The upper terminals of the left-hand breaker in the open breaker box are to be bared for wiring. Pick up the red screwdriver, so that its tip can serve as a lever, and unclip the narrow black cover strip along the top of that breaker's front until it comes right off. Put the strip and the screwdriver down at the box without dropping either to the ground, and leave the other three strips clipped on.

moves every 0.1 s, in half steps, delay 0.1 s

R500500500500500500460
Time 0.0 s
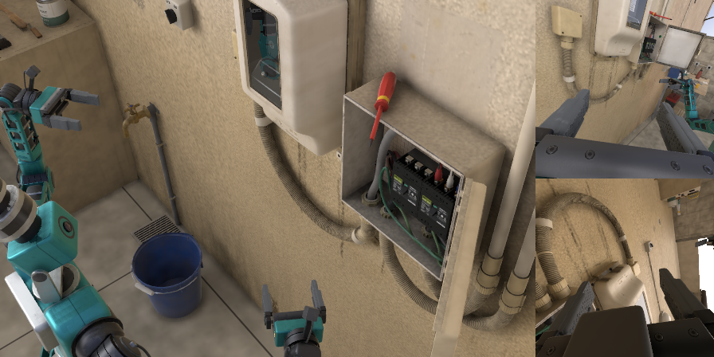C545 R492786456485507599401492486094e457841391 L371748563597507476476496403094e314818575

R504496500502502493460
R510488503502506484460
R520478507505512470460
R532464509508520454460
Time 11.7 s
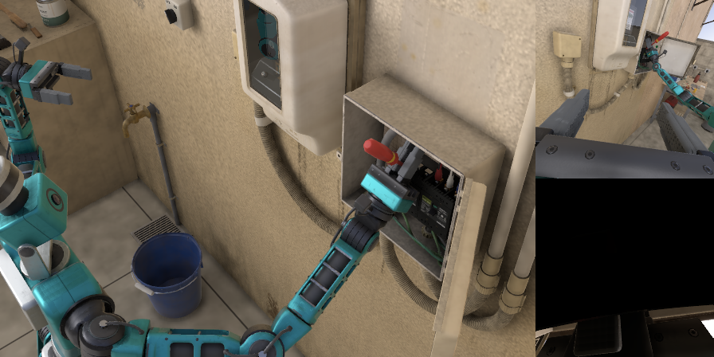C545 R557707480551423539439500579012e478782416 L372728563597507476476496403094e314798575

R494502496504500494500
R494502496506500493500
R497504497504502494500
R497502497504500494500
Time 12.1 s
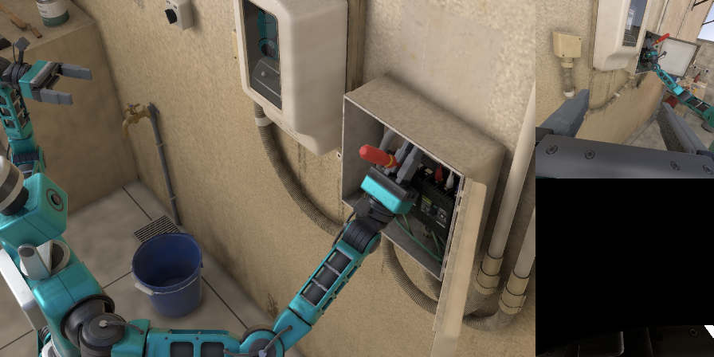C545 R555707479547420537439500579012e478782416 L371728563597507476476496403094e314798575

hold
hold
hold
hold
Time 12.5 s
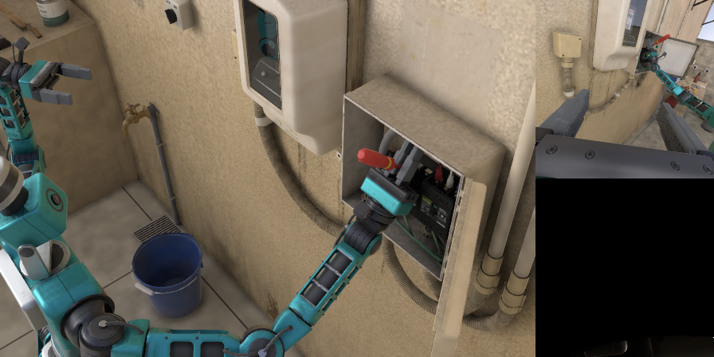C545 R555707479546418536439500579012e478782416 L371728563597507476476496403094e314798575

R497498499502502499500
R497498497503502497500
R494500496504500494500
R494498496
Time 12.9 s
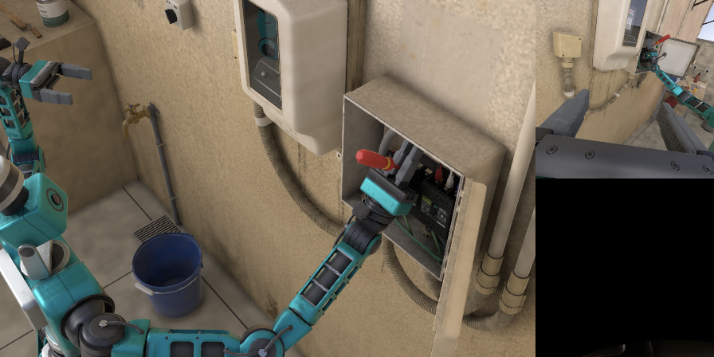C545 R555707478544417534440500580012e478782417 L371728563597507476476496403094e314798575

R497498499501500497500
R497498499
R495498498505500496500
R493496492508500493500
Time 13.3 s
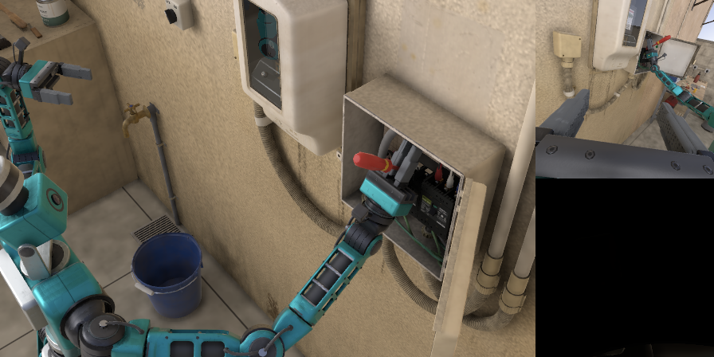C545 R554707478542415533440500580012e478782417 L371728563597507476476496403094e314798575

R488494492508500488500
R486490491509500486500
R486490491511498485500
R487492490511500485500
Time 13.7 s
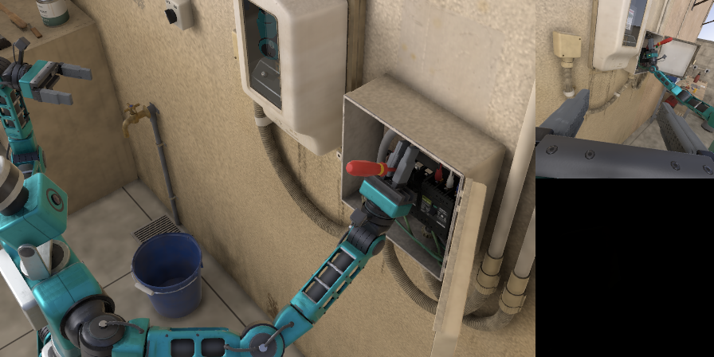C545 R551705476534409526439500580012e478782419 L371728563597507476476496403094e314798575

R485496489511500485500
R482496488512500487500
R484496487510500487500
R487498488509500490500
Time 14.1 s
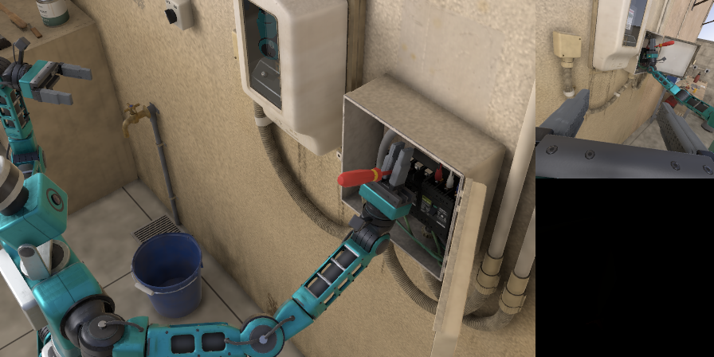C545 R547704473523404518439500580012e478781422 L371728563597507476476496403094e314798575

hold
R497500499
R499498498500500500500
hold
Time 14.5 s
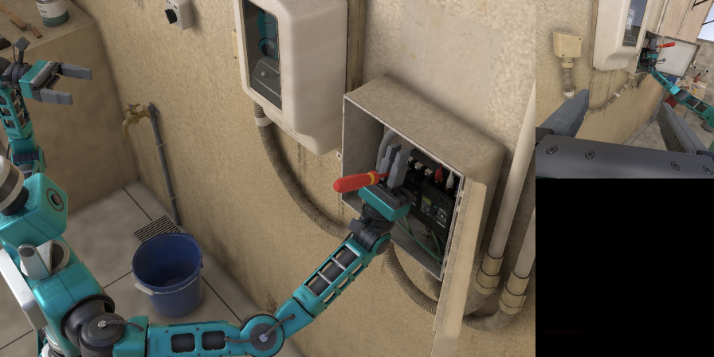C545 R546704472520403515439500579012e478780423 L371728563597507476476496403094e314798575

hold
R494498496501500497500
R485496489504500494500
R473494476505500491500
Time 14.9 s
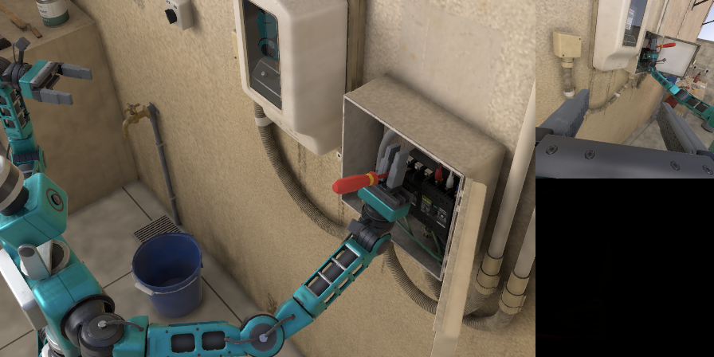C545 R545704471518403514439500579012e478780423 L372728563597507476476496403094e314798575

R463488467508500488500
R458474461510500487500
R457458461510500487500
R463438465508500488500
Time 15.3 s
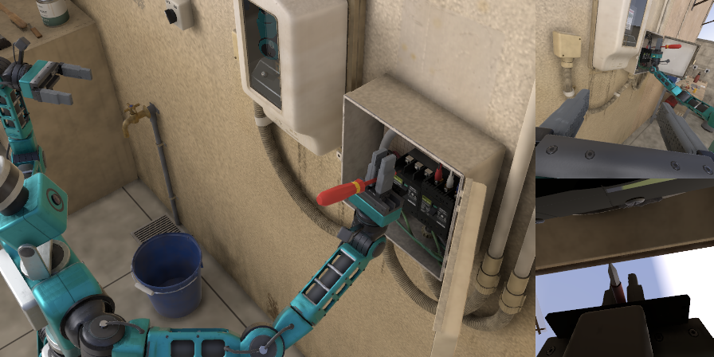C545 R537700464509401507439500579012e478783418 L372728563597507476476496403094e314798575

R474420474505500491500
R490406485503500497500
R500400496
R514404507496500506500
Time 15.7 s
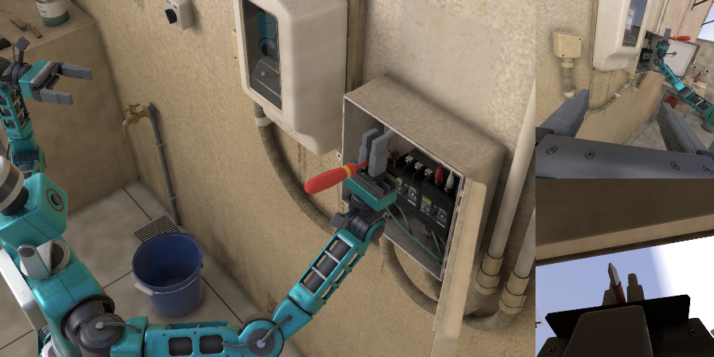C545 R532681459504400503439500579012e479775418 L372728563597507476476496403094e314798575

R526412516493500509500
R536428525489500515500
R543446532485500521500
R546468534484500524500
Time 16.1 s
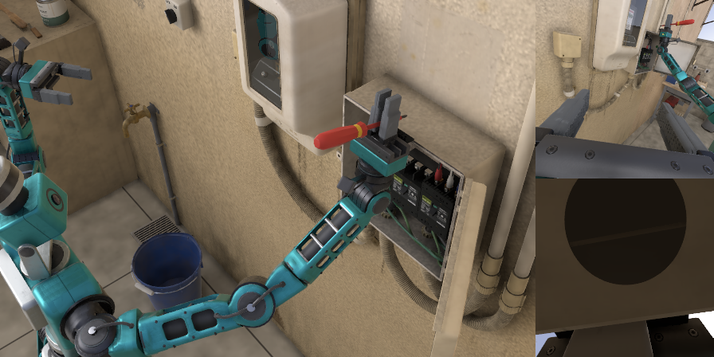C545 R538663463512401510439501579012e476757427 L371728563597507476476496403094e314798575

R542484531482500524500
R539498528482500524500
R533504523482500524500
R527508519483500522500
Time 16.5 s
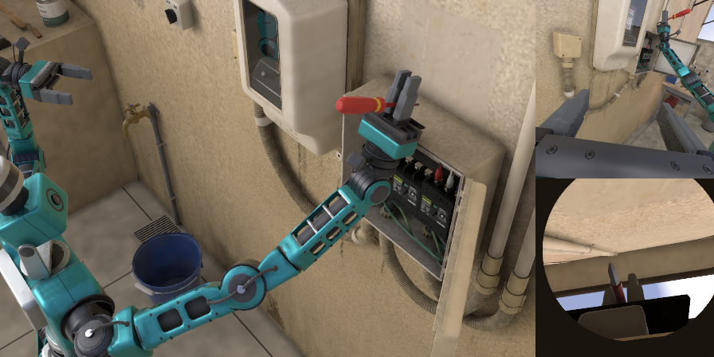C545 R547660469529407522439500579012e473748430 L371728563597507476476496403094e314798575

R520514518482500520500
R519516516483500522500
R520516513483500522500
R519514514483500522500
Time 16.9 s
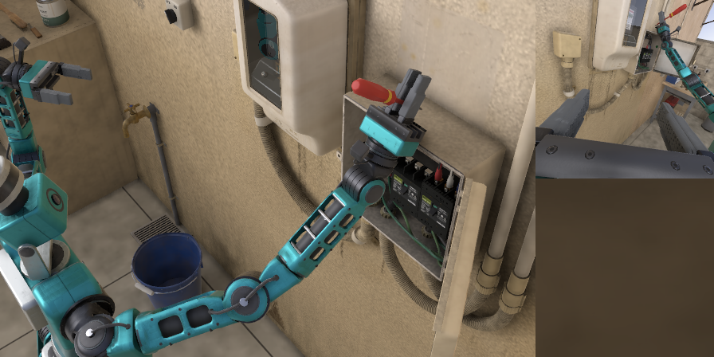C545 R552663473544417534439500579012e475750425 L372728563597507476476496403094e314798575

R519514514483500522500
R517514517483500522500
R516512513487500520500
R512508508489500515500
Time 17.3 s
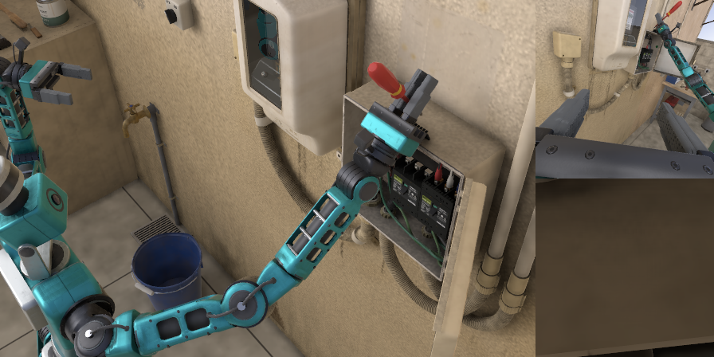C545 R556666476556430544439500579012e475749421 L372728563597507476476496403094e314798575

R509506505491500510500
hold
hold
hold
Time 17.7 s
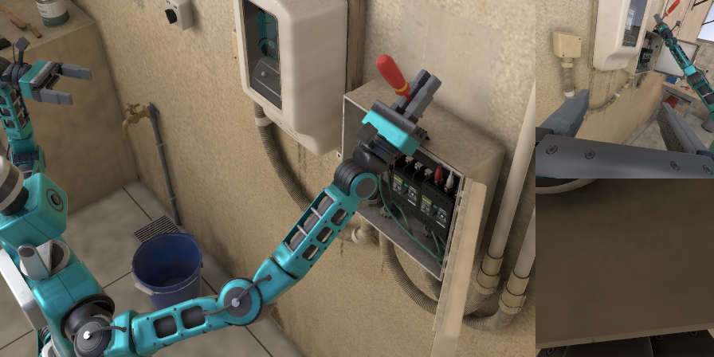C545 R557668477561436547439500579012e473746420 L371728563597507476476496403094e314798575

R493496498502500499500
R486494493503500497500
R478492487504504490500
R470490480506508483500
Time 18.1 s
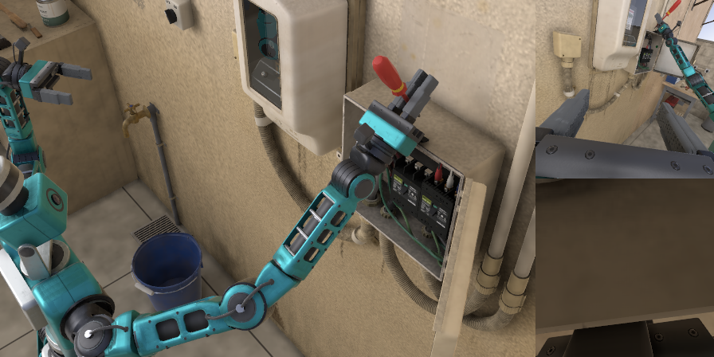C545 R555667476559434546439500580012e474748420 L371728563597507476476496403094e314798575

R468492478506516476500
R465494477508524471500
R467500477508532465500
R463506478505542457500e502546527
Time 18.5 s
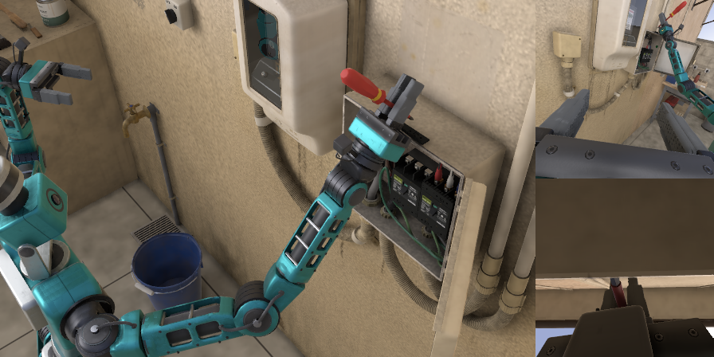C545 R548665471551421534452507588012e477762426 L371728563597507476476496403094e314798575

R460508479503550454500e502532510
R464508484499556460500e499524503
R469510493494560468500e499520509
R475512501489564477500e499520513
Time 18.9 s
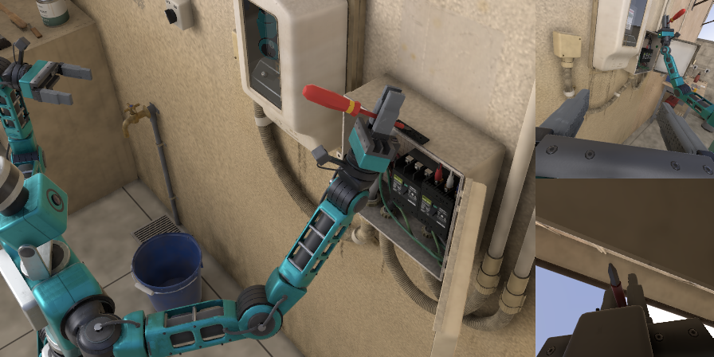C545 R540668467533407518494517598012e478770429 L371728563597507476476496403094e314798575

R483512505485568484500e498522516 L500500500
R485512506485570489500e495522521
R485510506485572489500e495520519
R486512508483572490500e493522520
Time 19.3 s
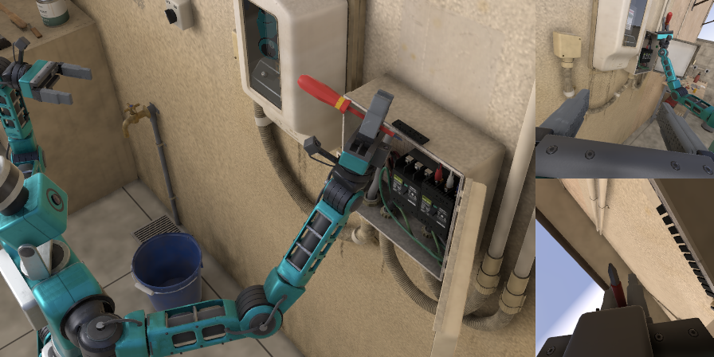C545 R536670468530405512546525585012e477775433 L371728563597507476476496403094e314798575

R488512507484570491500e495518515
R490510508486570491500e497508514
R495508509486572491500e497502510
R502506510484572491500e498496505
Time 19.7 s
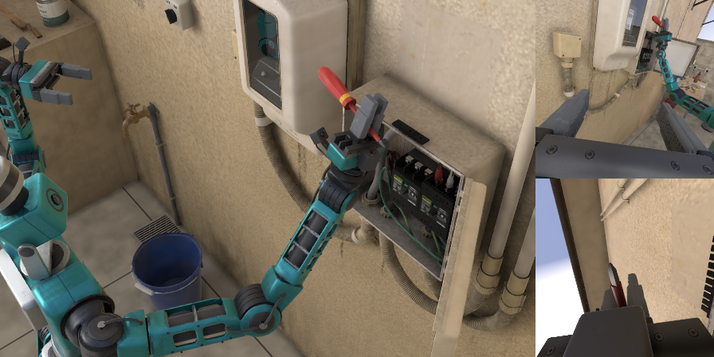C545 R533673470528404508585528545012e476778436 L371728563597507476476496403094e314798575

R506504510484570491500e498490505
R506502510486568491500e498484512
R508504510486560491500e496488512
R509508512489546494500e500488504
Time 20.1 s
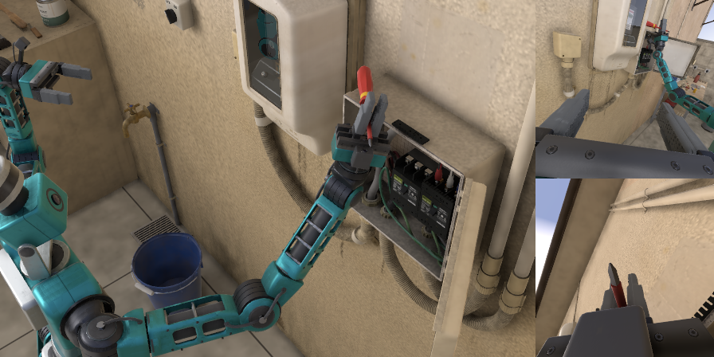C545 R535674472525403505597524492012e476776438 L371728563597507476476496403094e314798575

R510510509494532496500
R511510506497516497500
R509510507
R506508504500502500500
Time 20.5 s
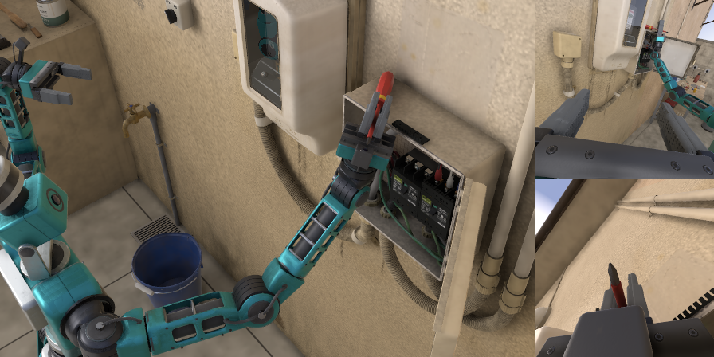C545 R537676474523403505594520472012e475774439 L371728563597507476476496403094e314798575

R503504503
hold
hold
R503502501500500500510
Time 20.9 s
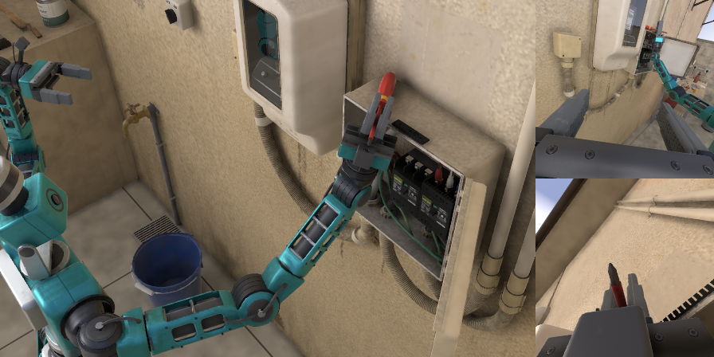C545 R538677475523403505593520471012e475774439 L371728563597507476476496403094e314798575

R503502501500500500508
hold
hold
hold
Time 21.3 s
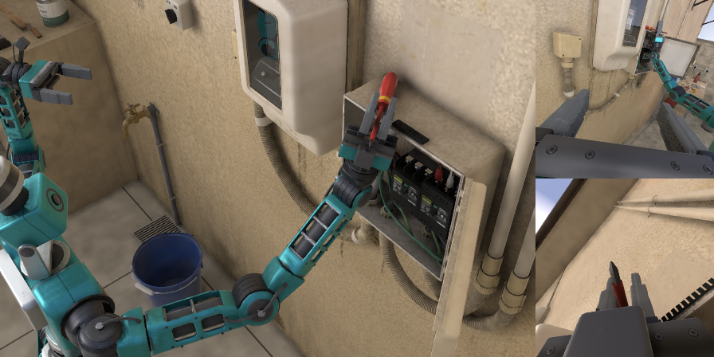C545 R538677475523403505593521471020e475774439 L371728563597507476476496403094e314798575

R497508499
R495518498
R492536497
R488552496
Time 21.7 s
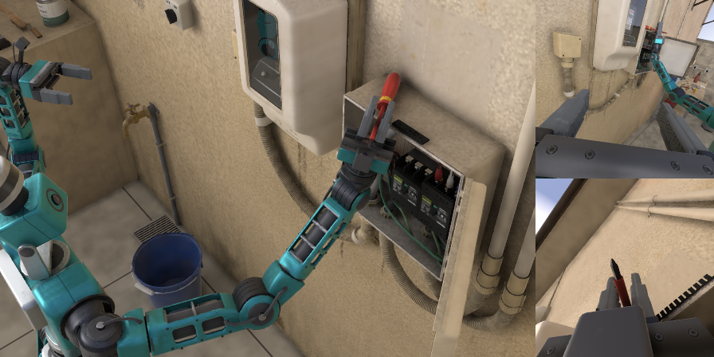C545 R537680474523403505593521471020e475776439 L371728563597507476476496403094e314798575

R482564488
R475570475500500500500
R471568464
R470562456
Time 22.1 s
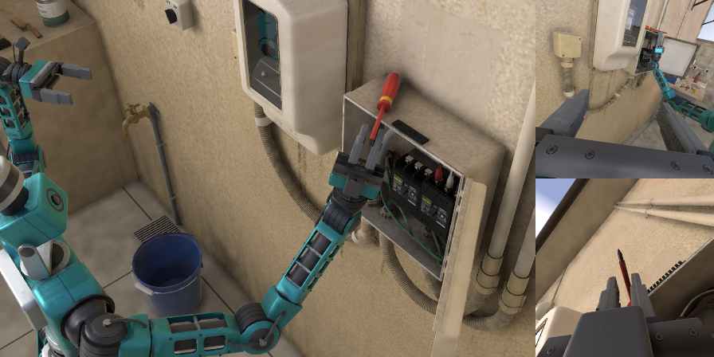C545 R532695471523403505593521471020e474792434 L371728563597507476476496403094e314798575

R474548461
R482532471
R490516485
hold
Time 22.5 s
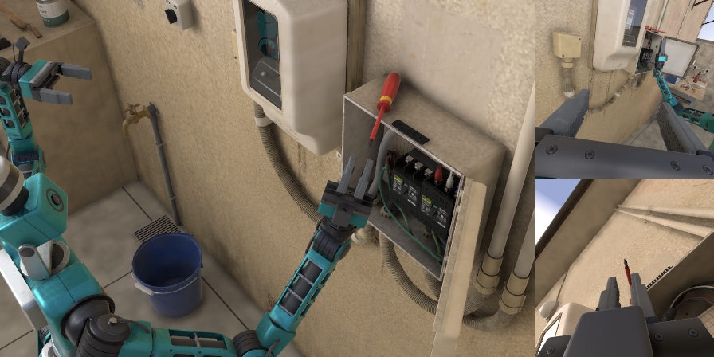C545 R527704463523403505593521471020e471805426 L371728563597507476476496403094e314798575

hold
hold
hold
hold
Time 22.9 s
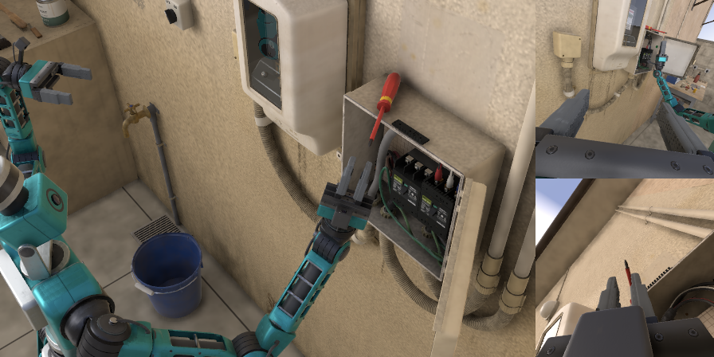C545 R527704463523403505593521471020e471806426 L371728563597507476476496403094e314798575

hold
hold
hold
hold
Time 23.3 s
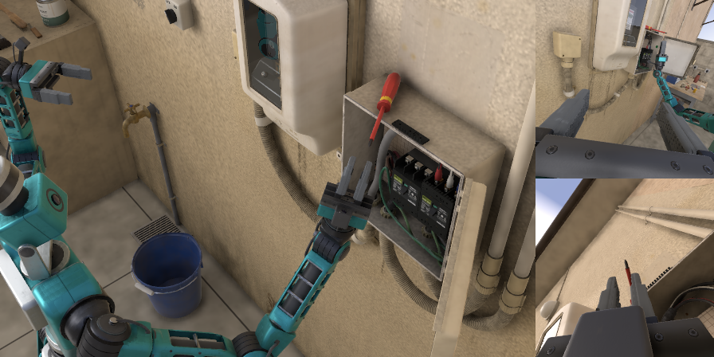C545 R527704463523403505593521471020e471806426 L371728563597507476476496403094e314798575

done
